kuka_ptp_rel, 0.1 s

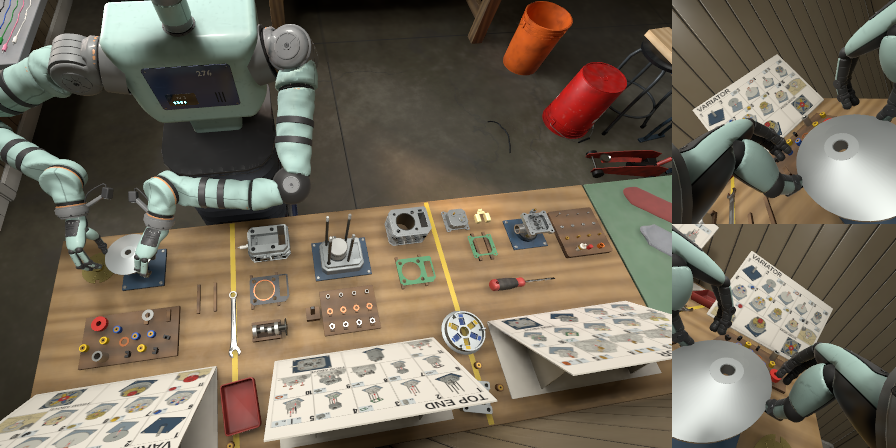R joints 0 75 -23 140 29 -66 105, 390 -292 123, 29 20 -94, 95 -21 24, 30, tips 11 18 104, 18 61 105, 4 60 105. L joints 66 8 -74 97 37 -92 119, 419 -177 121, 16 -30 -94, -94 23 -24, 30, tips 11 -18 104, 18 -61 105, 4 -60 105. Torso joints 279. Base. Camera 777 204 965, -43 10 -89, 14 99 5

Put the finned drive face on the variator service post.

R: PTP_REL {A1 -0.03, A2 -0.04, A3 0.07, A4 -0.06, A5 0.10, A6 -0.25, A7 0.18}
R: GRIP(27.9)
L: PTP_REL {A1 0.06, A2 -0.23, A3 0.03, A4 -0.38, A5 -0.05, A6 0.17, A7 -0.11}
L: GRIP(28.3)
